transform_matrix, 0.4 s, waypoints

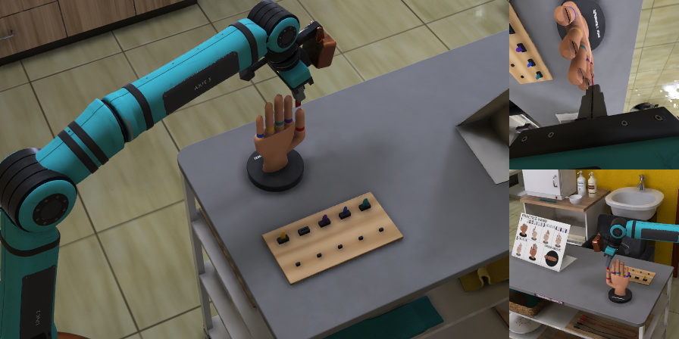R 720 398 203, 25 11 -96, -39 92 0, 0. Camera 501 -905 1480, 6 65 -75, 99 -13 -4
matrix: -0.884 -0.394 0.251 0.720 -0.378 0.919 0.109 0.398 -0.273 0.001 -0.962 0.203; gripper: 0.000

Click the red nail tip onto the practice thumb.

matrix: -0.884 -0.394 0.251 0.722 -0.378 0.919 0.109 0.396 -0.274 0.001 -0.962 0.190
